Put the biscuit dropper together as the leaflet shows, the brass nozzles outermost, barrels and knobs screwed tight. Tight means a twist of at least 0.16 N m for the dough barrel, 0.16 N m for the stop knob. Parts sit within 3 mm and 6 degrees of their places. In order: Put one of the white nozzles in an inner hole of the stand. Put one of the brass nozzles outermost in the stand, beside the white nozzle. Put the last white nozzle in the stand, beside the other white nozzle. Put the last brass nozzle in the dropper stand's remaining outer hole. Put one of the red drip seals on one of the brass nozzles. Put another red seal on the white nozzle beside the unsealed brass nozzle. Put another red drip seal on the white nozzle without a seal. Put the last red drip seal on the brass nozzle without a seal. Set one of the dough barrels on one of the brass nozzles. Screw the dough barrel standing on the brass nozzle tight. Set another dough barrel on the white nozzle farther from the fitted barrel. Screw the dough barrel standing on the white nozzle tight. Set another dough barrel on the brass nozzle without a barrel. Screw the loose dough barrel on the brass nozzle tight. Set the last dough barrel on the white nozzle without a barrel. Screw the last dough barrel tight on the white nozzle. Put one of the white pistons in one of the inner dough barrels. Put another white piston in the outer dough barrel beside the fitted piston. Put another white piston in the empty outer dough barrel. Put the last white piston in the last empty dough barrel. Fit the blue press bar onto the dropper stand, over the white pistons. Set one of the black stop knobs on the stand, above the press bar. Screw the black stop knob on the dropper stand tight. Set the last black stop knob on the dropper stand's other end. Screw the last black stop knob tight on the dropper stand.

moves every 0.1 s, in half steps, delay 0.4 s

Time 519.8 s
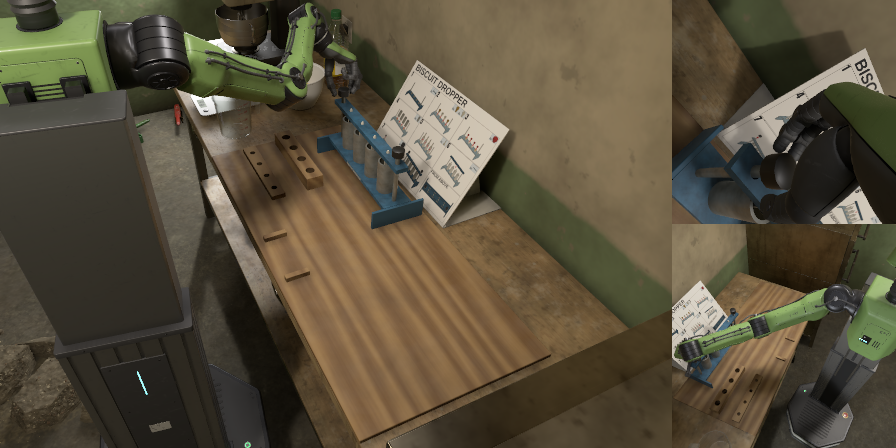C542 R508688602516590460582511557039t515520624i524574625m506574625r490541566e473652535

R506496503518560520500t502525491i498485496m499488496r500500497
R506496501524574522500t502527490i498484496m499487496
R508496497526578518500t506529489m500487496r500500497
R507494493525578514500
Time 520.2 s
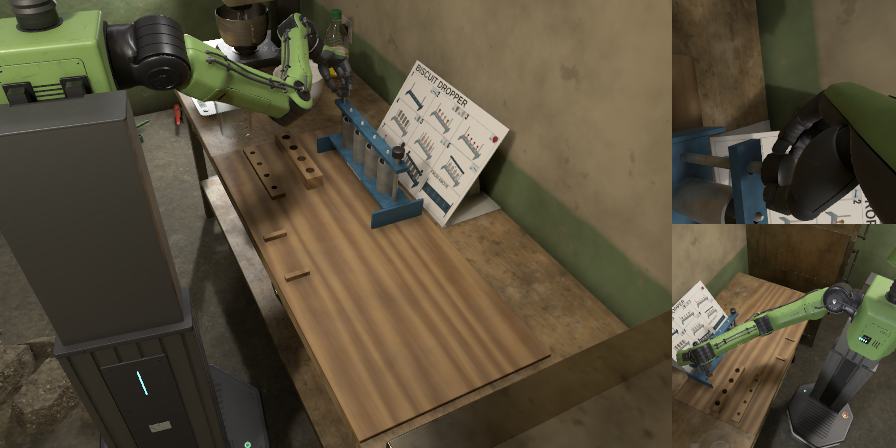C542 R508689602541582460556512582026t516529623i524570625m506569624r490541563e474655530

R505494491525580510500t513530488r500501497
R505496489525582506500
R503496490524582502500t517530489r500501498
R501496490522580498500
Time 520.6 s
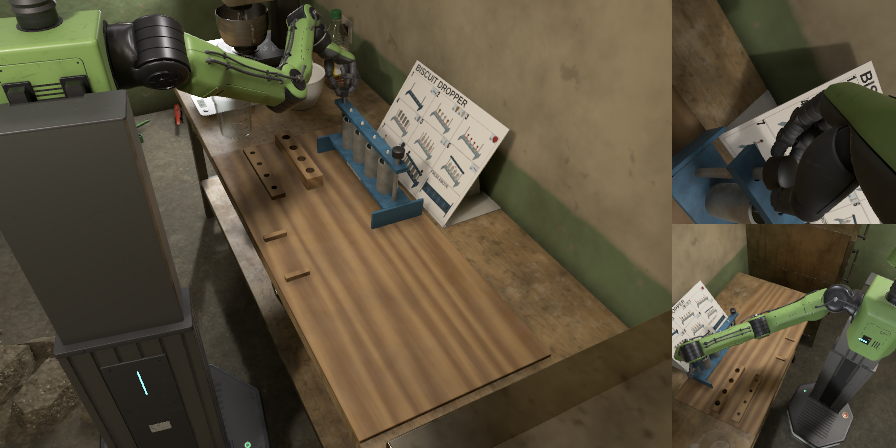C542 R508689603506593463589511544024t508528623i525566624m507567623r490541559e472650537

R499496488520576496500t521528489i496490497r500501499
R499498488512550497500t521527489m498485495
R499498494504520500500t522526490
R500500498t523525490m499488496r500501500
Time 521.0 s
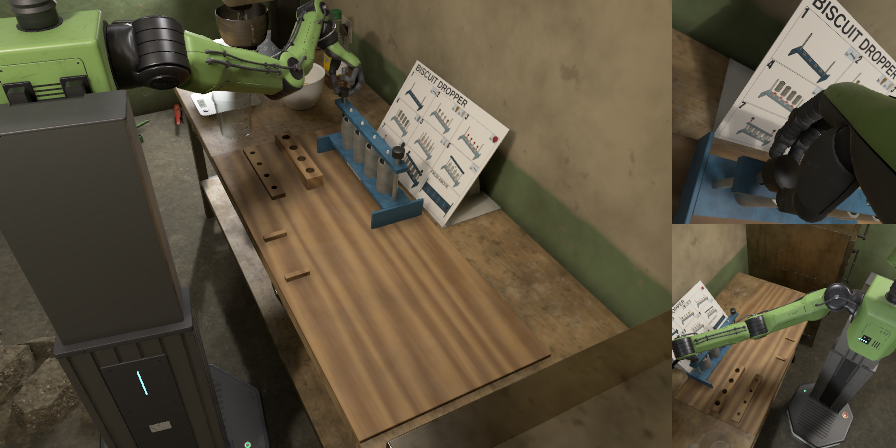C542 R509689603487598484599511489021t504530622i526564624m507568624r490542557e470645542

Rm499489496
Rt513519494i497491497m499492497
Rt506506499i499497499m500497499
Rt500499500i500501500m500501500r500499500
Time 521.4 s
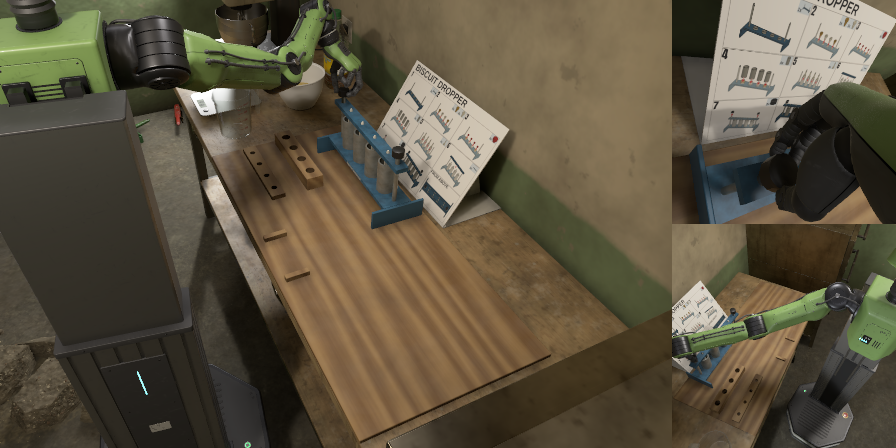C542 R509688602486599496592512463021t505530622i525566625m506567624r490543556e470644543

Rt501498500i500502500m500502500
Rt502497500i500504500m500503500
Rt502496500i500504500m500504500
Rt506489501i499508500m500507500r500499504
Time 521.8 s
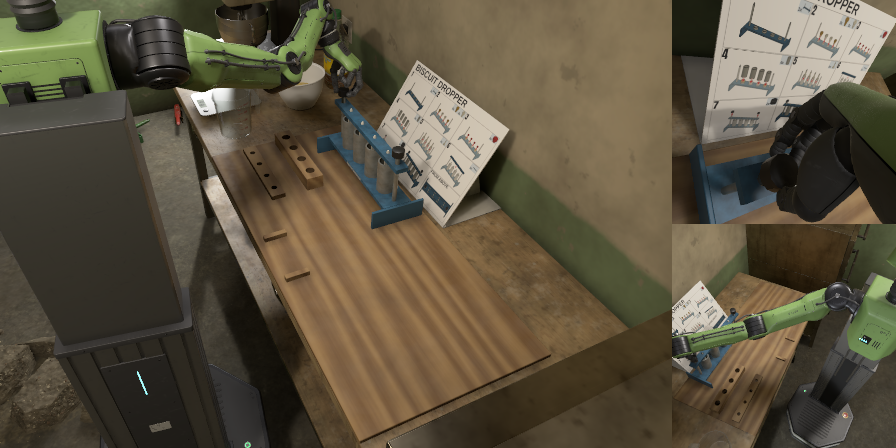C542 R509688602486599496592512463023t504529622i526566624m506568624r490543556e470644543

Rt507492502i499505501m500504501r500498506
Rt507495502i499503501r500498506
Rm500500501r500499505
R498494500t503496500i499503500m500504500r500500504
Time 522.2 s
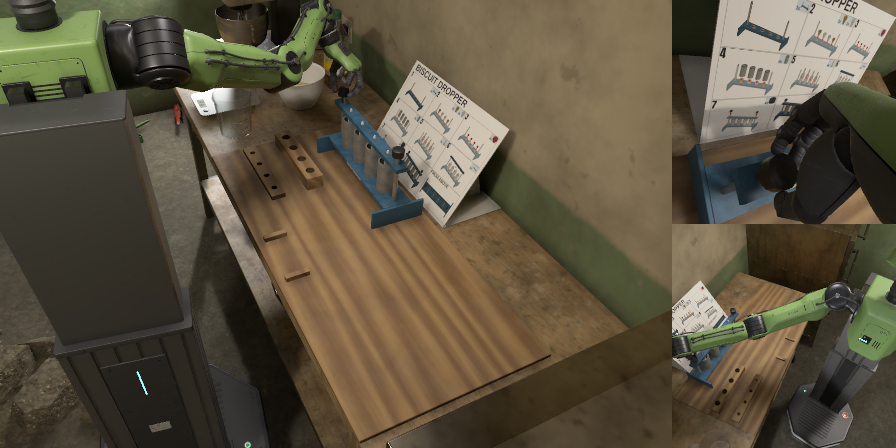C542 R509688602485599496592512462034t507523623i525572625m506573624r490542557e470644543

R498474500500498500500t502491500i499509500m500510500
R500454498500494500500
R500448496496480500500r500500501
R496454496490464501500
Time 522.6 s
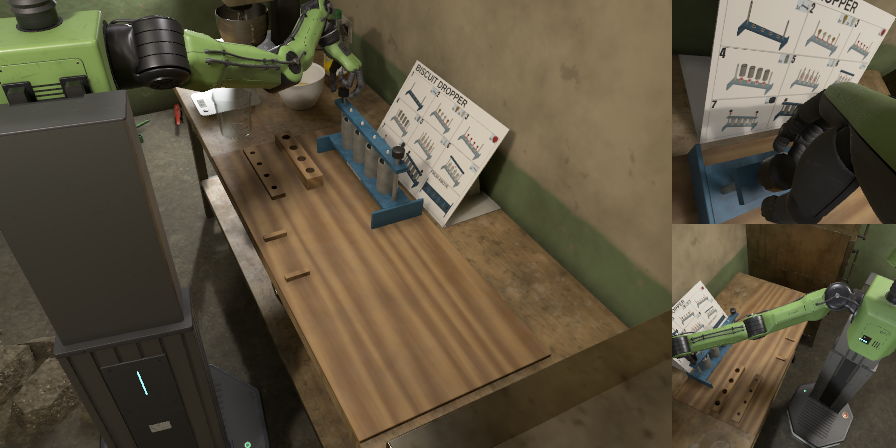C542 R509688602485599496592512462042t513518625i525576626m506575625r490540564e470644543

R493468495486452499500
R489478495484446495500
R489482493483446493500
R487482491483446491500
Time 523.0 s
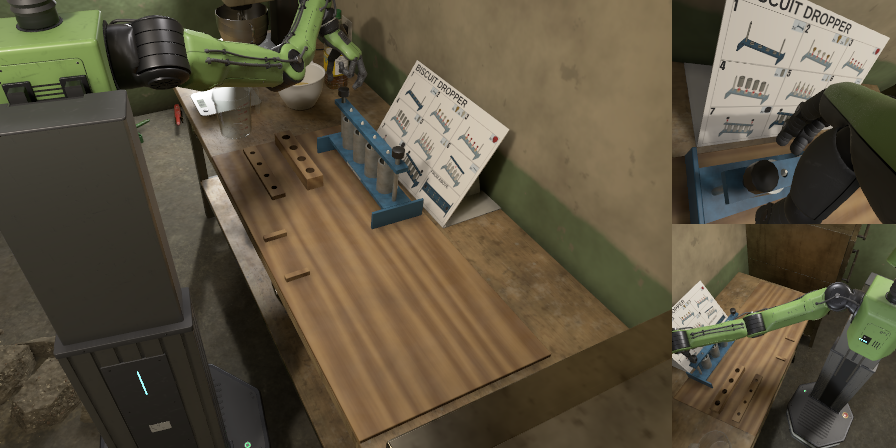C542 R509679602486599492595511472060t515510624i524584626m506584625r490540566e471643542

R485482487481446490500
R483482486481446488500
R483482486481448486500
R480480484480448484500
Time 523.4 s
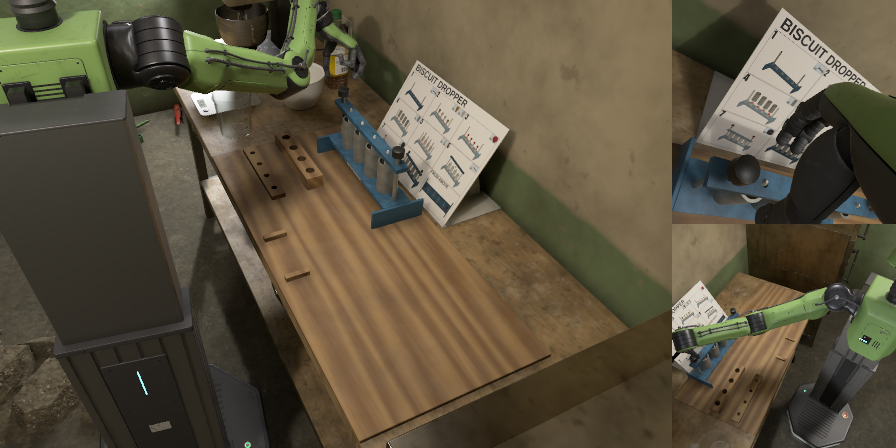C542 R507674600498597474599505515060t515509624i524584626m506585625r490540566e475646537

R478480480480450482500
R476478478480450480500
R474476474480452478500
R471474470482454476500
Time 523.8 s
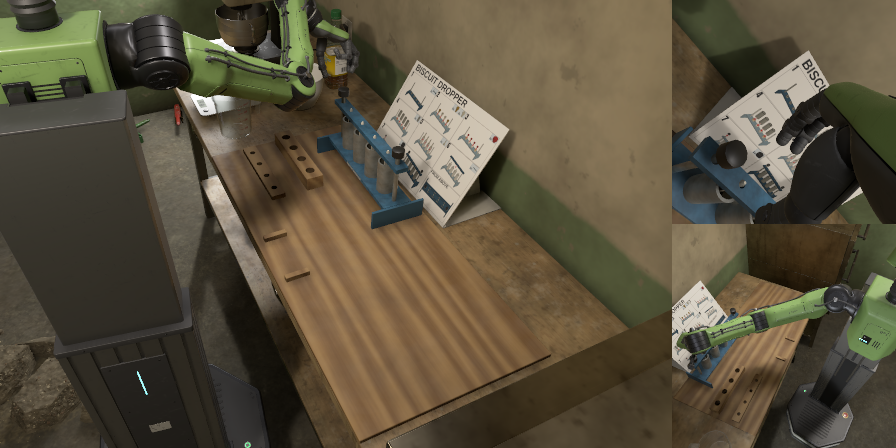C542 R504670596518592465588501547060t515509624i524584626m506585625r490540566e477649532

R469474467486456473500
R471476466490462475500
R482486478493478485500
hold
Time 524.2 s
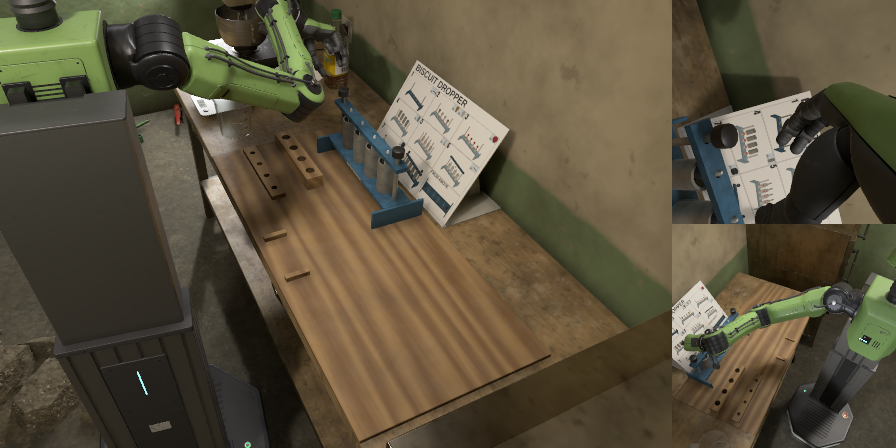C542 R499664590550580466561497579060t515509624i524584626m506585625r490540566e484651522

R498500502
hold
hold
hold
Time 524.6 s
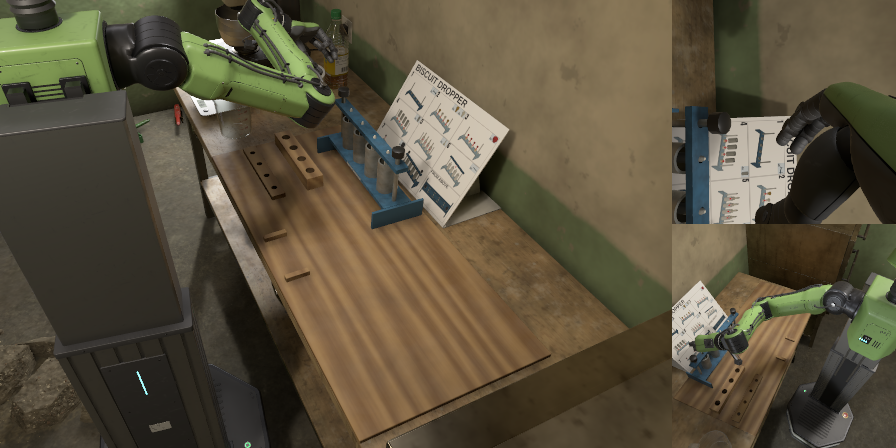C542 R496660585565571473544494590060t515509624i524584626m506585625r490540566e488650517

hold
R498498500500500500500
hold
hold
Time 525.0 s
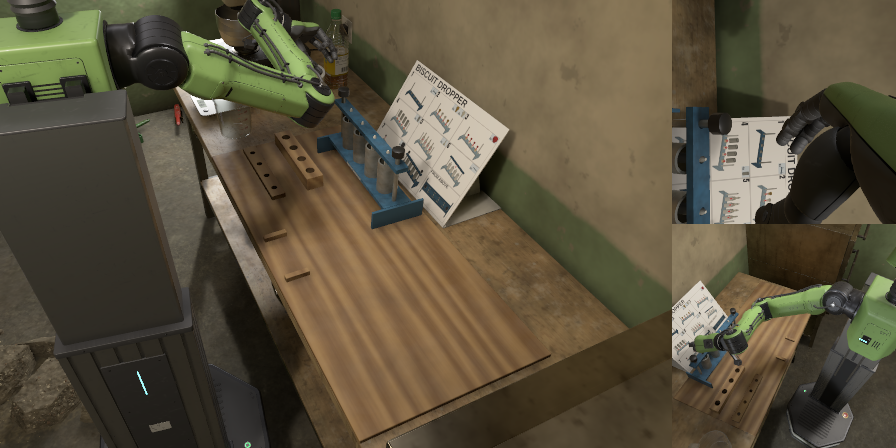C542 R496660586564571472545495589060t515509624i524584626m506585625r490540566e488650517

hold
hold
hold
hold
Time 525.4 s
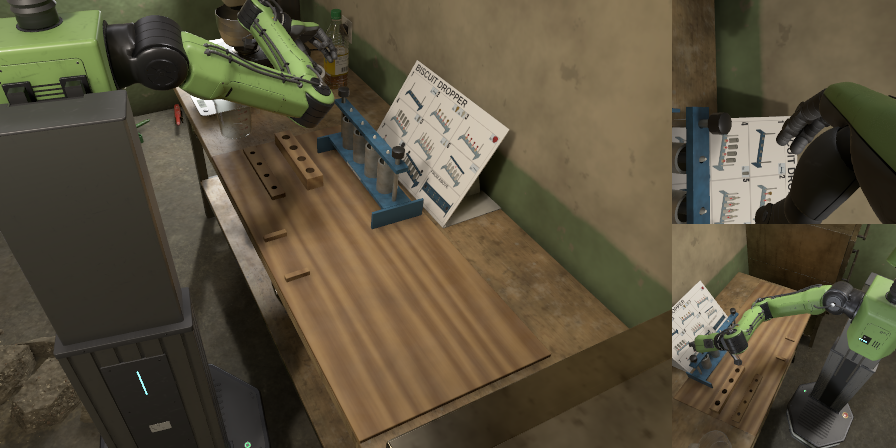C542 R496660586564571472544495589060t515509624i524584626m506585625r490540566e488650517

hold
hold
hold
hold
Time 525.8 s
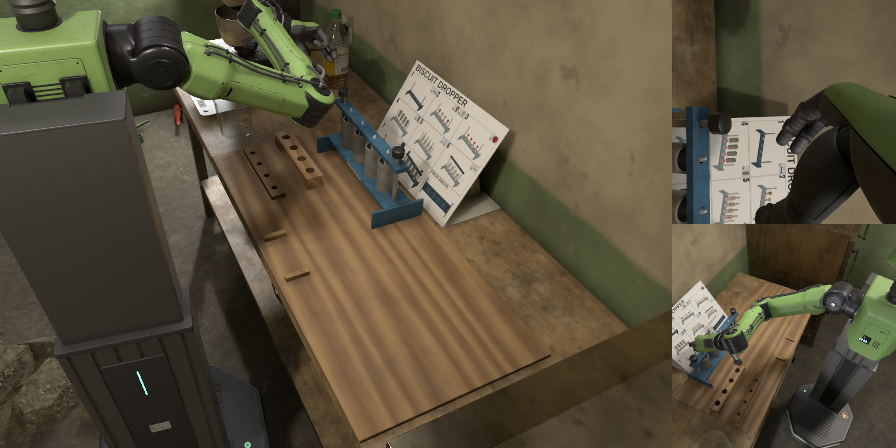C542 R496660586564571472544495589060t515509624i524584626m506585625r490540566e488650517

hold
hold
hold
hold
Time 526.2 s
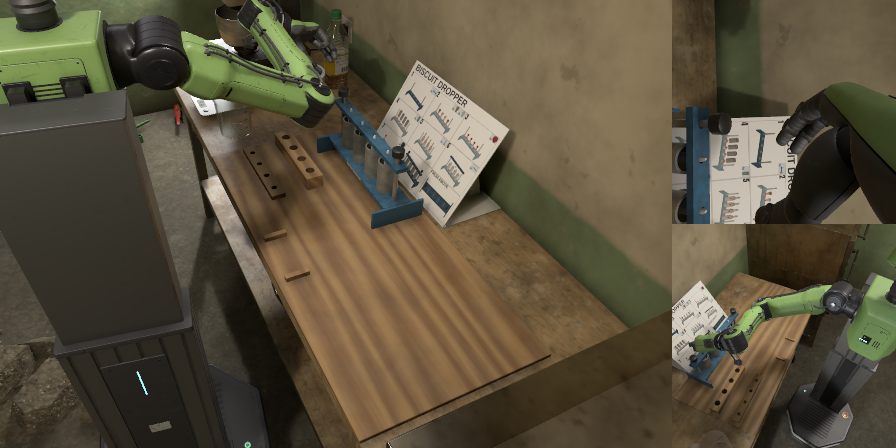C542 R496660586564571472544495589060t515509624i524584626m506585625r490540566e488650517

done
